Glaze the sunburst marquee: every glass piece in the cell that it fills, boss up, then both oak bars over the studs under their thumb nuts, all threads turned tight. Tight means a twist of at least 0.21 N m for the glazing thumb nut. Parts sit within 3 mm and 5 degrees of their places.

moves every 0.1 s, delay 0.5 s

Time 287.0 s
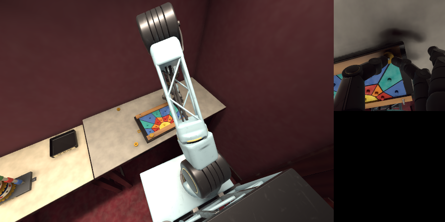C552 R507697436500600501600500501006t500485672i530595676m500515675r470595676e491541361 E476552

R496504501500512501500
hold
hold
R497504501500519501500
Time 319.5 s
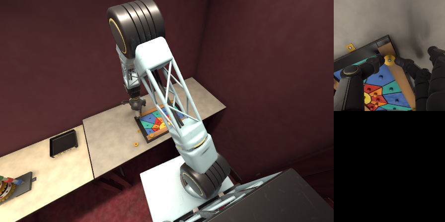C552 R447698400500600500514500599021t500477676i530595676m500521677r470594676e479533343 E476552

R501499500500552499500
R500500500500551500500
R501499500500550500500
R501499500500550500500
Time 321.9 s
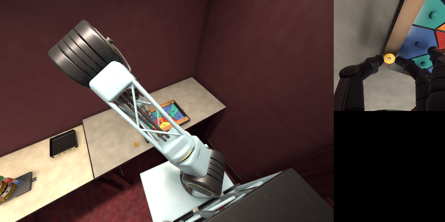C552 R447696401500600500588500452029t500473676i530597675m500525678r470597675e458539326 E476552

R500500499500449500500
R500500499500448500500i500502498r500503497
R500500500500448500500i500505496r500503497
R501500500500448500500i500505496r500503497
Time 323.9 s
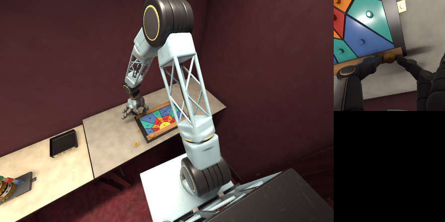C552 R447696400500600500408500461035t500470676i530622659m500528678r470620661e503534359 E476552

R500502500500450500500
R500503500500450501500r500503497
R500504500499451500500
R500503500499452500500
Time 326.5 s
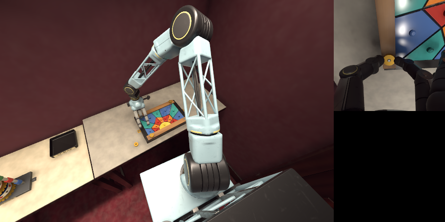C552 R447698400500600500524500403021t500476675i530615665m500521677r470617663e519542372 E476552

R500500500500551500500r500492505
R500501500500553500500
R501503500500553500500t500517493i500499500m500473488
R502505500500553500500
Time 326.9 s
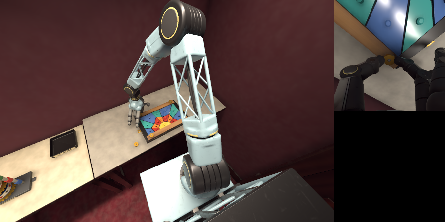C552 R447698400500600500451500413020t500478675i530606671m500521677r470607670e509537365 E476552

R502505500500554500500t500512495m500474488r500501499
R502505500499554500500t500513495i500497501m500473487r500501499
R502505500500553500500i500495502r500500499
R501505499500553500500t500513494i500495503r500498501
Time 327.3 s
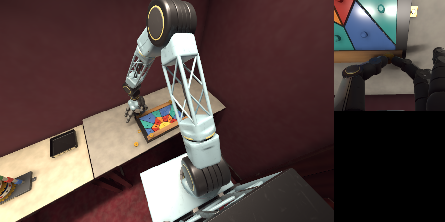C552 R446697401499600501404500474007t500485672i530604673m500515675r470599675e500534358 E476552

R501505499500553500500i500495502r500497501
R501505499500555500500i500495502r500496502
R501505498500555499500i500497501r500497501
R501505498500554499500
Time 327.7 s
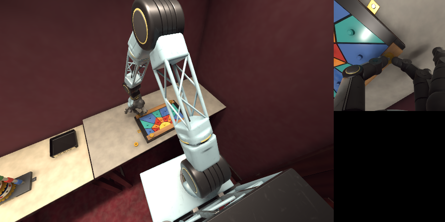C552 R446697401499600500415499553007t500485672i530602673m500515675r470599675e491532351 E476552

R500505498500553500500
R500505498500553500500
R500505498499553500500
R499505499499554500500
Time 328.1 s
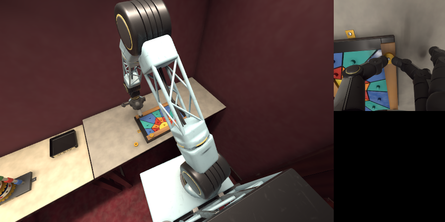C552 R447697401499600501481499598006t500485672i530595676m500515675r470596676e481533344 E476552

R499505499500553500500
R498505499500552499500
R498505499499551499500
R498505500500551500500
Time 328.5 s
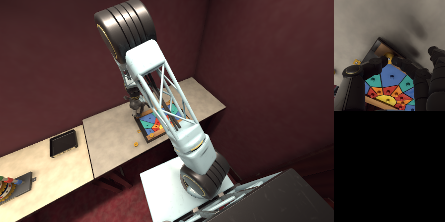C552 R447697401500600500559500581006t500485672i530595676m500515675r470594676e472534338 E476552

R498505500500550500500
R498505501500535500500
R498505501500514500500
hold
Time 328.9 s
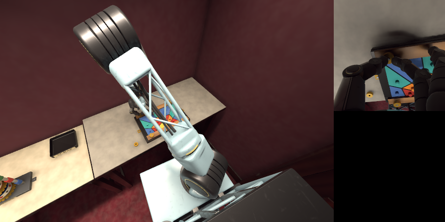C552 R447697401500600500599500513006t500485672i530596676m500515675r470594676e463537331 E476552

R499505501500500500500
hold
hold
R498505501500514500500
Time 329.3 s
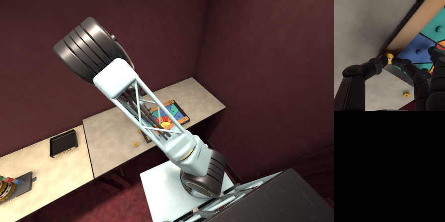C552 R447697401500600500589500454006t500485672i530596676m500515675r470594676e457540326 E476552

R498505501500534500500
R498505502500536500500
R498505502500520501500
R498505501
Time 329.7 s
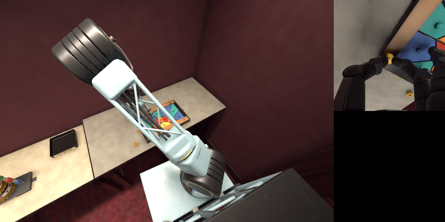C552 R447697400500600500589500454006t500485672i530596676m500515675r470594676e456540326 E476552

hold
hold
R498505501500508500500
R498505501500514500500
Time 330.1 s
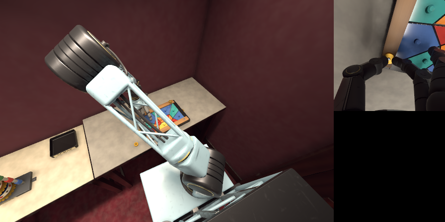C552 R447697401500600500564500423007t500486672i530596676m500516676r470594676e452543323 E476552

R497505500500511500500
hold
hold
R497503500i500499500
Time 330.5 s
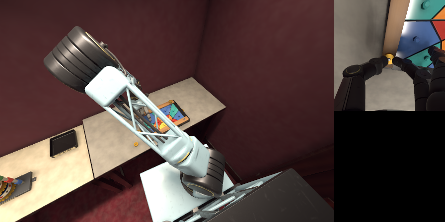C552 R447697401500600500561500421007t500486672i530596676m500516676r470594676e451543322 E476552

R498500500t500505497i500507497m500481491r500508496
Rt500492501i500517491m500499498r500520489
R498499499500499501500t500483503i500526484m500512501r500521488
R497493495500493501500t500481504i500522485m500514502r500516490
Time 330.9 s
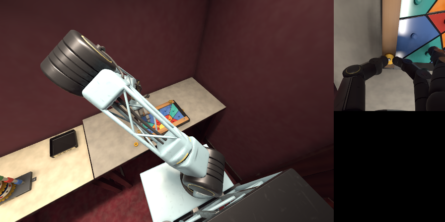C552 R447697401500600500551500414008t500486672i530596676m500517676r470594676e450544321 E476552

R500488489500483500500t500486503i500513490m500514503r500515489
R501487478500469500500t500494501i500507494m500506501
R501489470500457500500i500503497
R501492467500451499500
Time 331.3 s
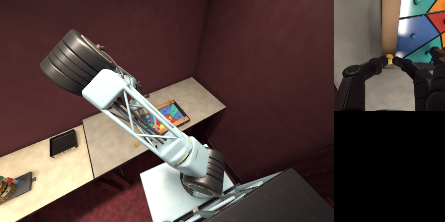C552 R447697400500600500551500414010t500484672i530606671m500517676r470606670e450543321 E476552

R500496466500449499500
R499499465500449499500
R500500465500449500500
R500500465499449500500
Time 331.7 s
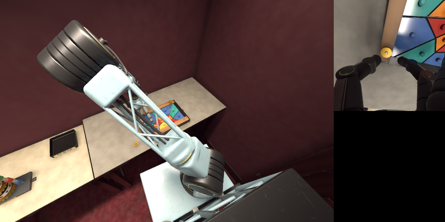C552 R447692394499600500578501437039t500468676i530624658m500530678r470623658e459534317 E476552

R500502465499449499500
R499504465500449499500
R500505465500449500500
R500507466499449500500
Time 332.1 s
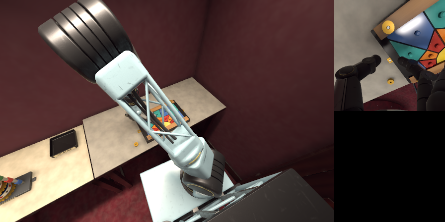C552 R447690379500600501600499510038t500468675i530624657m500530678r470624657e470526315 E476552

R500509466499450500500
R499512466500450500500
R500516468500453500500
R501519477500466500500
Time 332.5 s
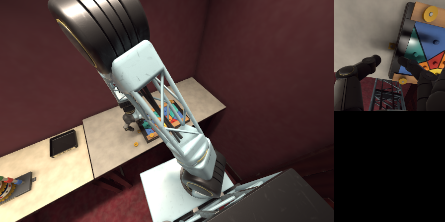C552 R447691363501600502563499578038t500468675i530625657m500530678r470625657e477521314 E476552

R500518486499479500500
R500511493499491500500
hold
R500500500500500500500
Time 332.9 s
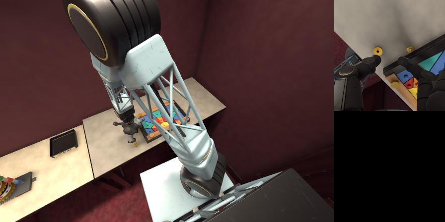C552 R446696348500600502491498600038t500468675i530625657m500530678r470625657e479521317 E476552

hold
hold
R500507500
R500514500
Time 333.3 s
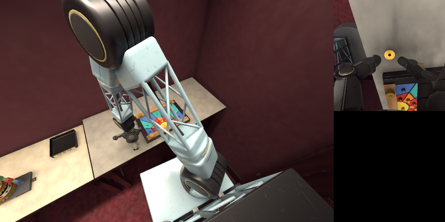C552 R446702343500600501464499593038t500468675i530625657m500530678r470625657e476523319 E476552

R499516500
R499512501
R501508500
R501505500
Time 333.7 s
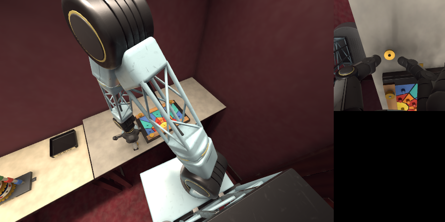C552 R446702343500600501464499593038t500468675i530625657m500530678r470625657e475524320 E476552

hold
R500502500t500499501
hold
hold
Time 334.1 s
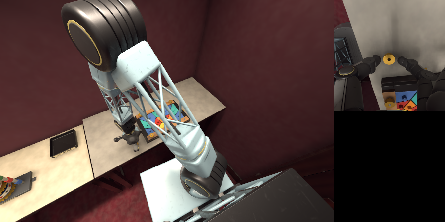C552 R446709343500600501464499593038t500468675i530625657m500530678r470625657e471528323 E476552

Rt500502501m500497500
Rt500504500m500496500
Rm500496500
Rt500504500m500496500
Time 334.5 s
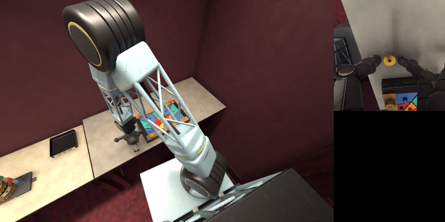C552 R446709343500600501464499593038t500469675i530625657m500530678r470625657e471528324 E476552

Rt500504500m500496500
Rt500504500m500496500
Rt500505500m500496500
R500501502m500496500
R503492503501497501500t500505500m500496500
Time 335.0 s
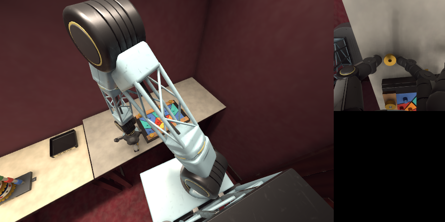C552 R446709343500600500463500593033t500470676i530625657m500526678r470625657e471528324 E476552

R508481505501492501500t500501500m500495500
R517475509501483500500t500506498i500498502m500490496r500498502
R524475512500474500500t500513495i500493506m500479491r500493506
R526477515500471500500t500520492m500472486
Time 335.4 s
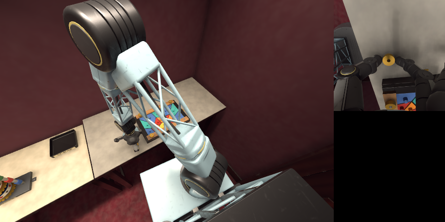C552 R446709343500600500463500593027t500472676i530625657m500522678r470625657e471528324 E476552

R527482515500472499500i500492506m500474488r500492506
R525487513500473499500t500520493i500492506m500473488r500492506
R524490513499473499500t500519493i500492506r500492506
R525491514499473500500i500492505r500492505
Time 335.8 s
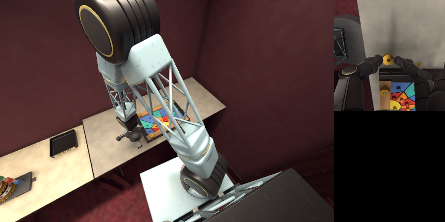C552 R453700346499600501441498581023t500473676i530623659m500520677r470623659e484521324 E476552

R525492514500473500500i500492505r500492505
R524493513500474500500i500492505r500492505
R524494513500474500500i500492505r500492505e524497504
R525494514500473500500i500492505r500492505e524497504
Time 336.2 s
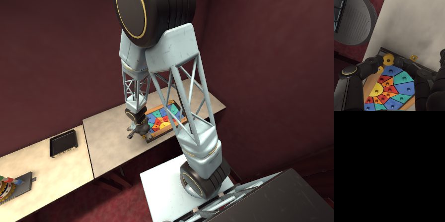C552 R464693353499600501413499549021t500474675i530613666m500519677r470613666e499516327 E476552

R525495513500473499500e525498506
R525495513500473499500
R524496514500473500500
R525496514500473500500
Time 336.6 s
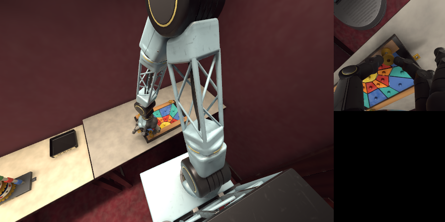C552 R474690359498600500401498511021t500474675i530604672m500519677r470604672e512514330 E476552

R526497514500473499500
R525497514500472499500
R525497514500472500500
R527498514500471500500
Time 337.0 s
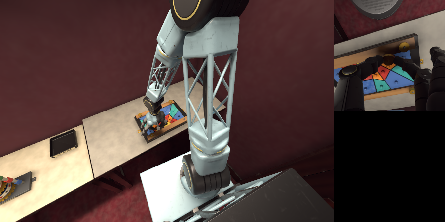C552 R485688365498600500405499469021t500474675i530598675m500519677r470598675e523513333 E476552

R528499514500470500500
R527499515500470500500
R528499516500469500500
R530500516500467500500
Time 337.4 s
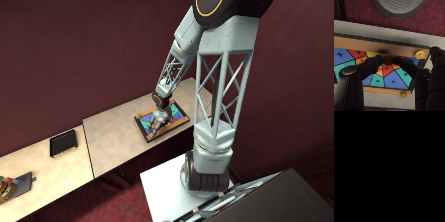C552 R496686371499600499426499433021t500474675i530598675m500519677r470598675e535514335 E476552

R531501517500465499500
R532503517500464500500
R534506518500462500500
R534508518501463500500
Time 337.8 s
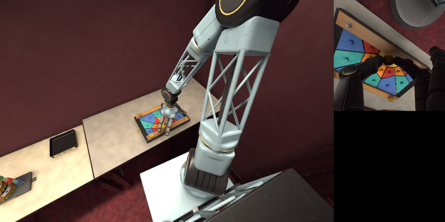C552 R508686378499600499465499406021t500474675i530598675m500519677r470598675e549516337 E476552

R526511514501471500500
R517512510500481500500
R508508505500491499500
R502503501
